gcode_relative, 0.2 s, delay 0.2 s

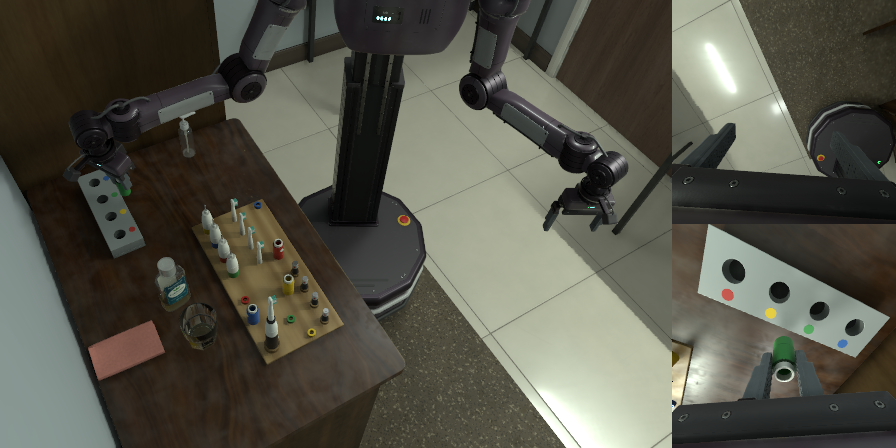R 253 -646 106, -14 9 -99, -52 -86 -1, 25. L 375 457 106, 0 0 -100, 0 -100 0, 110. Base. Camera 1217 -239 1256, -59 8 -80, 4 100 7

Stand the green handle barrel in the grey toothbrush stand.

T1 G91 G1 X-0.4 Y-18.5 Z-9.0 A0.1 B-0.1 C-4.9 S14.4
T2 G91 G1 X0.0 Y-0.3 Z0.2
